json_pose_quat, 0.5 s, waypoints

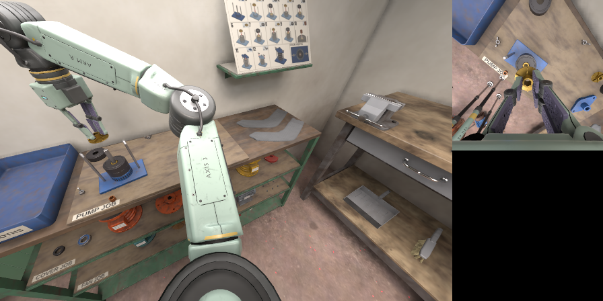R 650 358 225, 1 0 -100, 91 -42 1, 18. Base. Camera 239 -7 487, 74 -7 -67, -9 -100 0
{"arm": {"position": [0.650, 0.358, 0.225], "rotation": [0.002, 0.844, 0.536, 0.005], "gripper": 0.018}, "base": [0.000, 0.000, 0.000]}

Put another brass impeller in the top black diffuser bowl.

{"arm": {"position": [0.647, 0.362, 0.176], "rotation": [0.002, 0.849, 0.529, 0.005], "gripper": 0.010}}
